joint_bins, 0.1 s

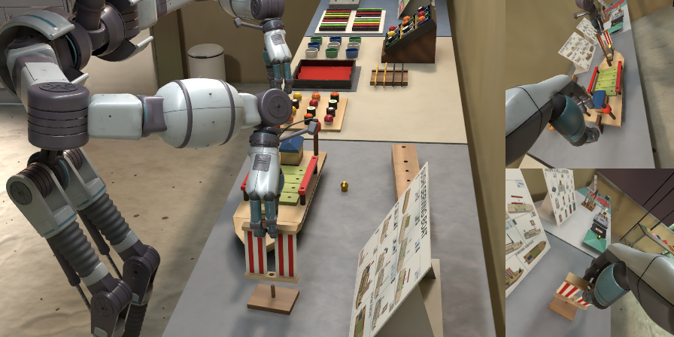R joints 120 53 -106 101 -114 105 -46, 722 -387 200, 1 0 -100, 6 -100 0, 16, tips 21 38 153, 34 74 155, 9 75 154. L joints 112 88 -90 131 96 -52 -9, 517 305 247, 0 -2 -100, -64 77 -2, 46, tips 21 -25 153, 33 -91 155, 9 -92 155. Torso joints 485. Base. Camera 1179 -1624 1000, -33 83 -45, 94 34 -6

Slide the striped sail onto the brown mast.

135 131 128 133 126 127 113 2 128 128 128 128 128 128 128 128 128 128 128 128 128 128 128 128 99 128 128 128 128 128 128 128 128 128 128 128 128 128
